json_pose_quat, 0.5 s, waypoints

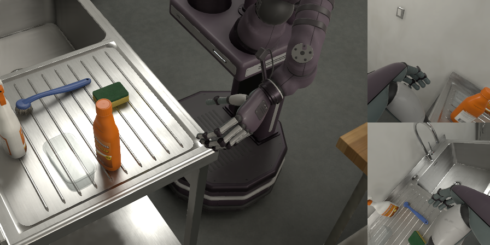R 484 -46 313, 53 67 -52, 52 -74 -42, 114, tips 15 -24 137, 21 109 141, 4 109 141, -13 110 136, -28 111 118. L 523 485 215, 60 -59 -54, -69 -72 2, 100, tips 15 16 139, 21 -100 140, 4 -100 140, -12 -101 136, -28 -103 121. Camera 1041 1090 1077, -40 -54 -74, -84 55 5
{"right": {"position": [0.484, -0.046, 0.313], "rotation": [0.319, -0.856, -0.168, -0.371], "gripper": 0.114, "thumb": [0.015, -0.024, 0.137], "index": [0.021, 0.109, 0.141], "middle": [0.004, 0.109, 0.141], "ring": [-0.013, 0.110, 0.136], "little": [-0.028, 0.111, 0.118]}, "left": {"position": [0.523, 0.485, 0.215], "rotation": [0.186, 0.815, -0.322, 0.444], "gripper": 0.100, "thumb": [0.015, 0.016, 0.139], "index": [0.021, -0.100, 0.140], "middle": [0.004, -0.100, 0.140], "ring": [-0.012, -0.101, 0.136], "little": [-0.028, -0.103, 0.121]}}

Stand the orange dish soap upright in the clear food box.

{"right": {"position": [0.485, -0.046, 0.312]}, "left": {"position": [0.683, 0.455, 0.201], "rotation": [0.310, 0.671, -0.562, 0.371], "gripper": 0.101, "ring": [-0.013, -0.101, 0.136]}}
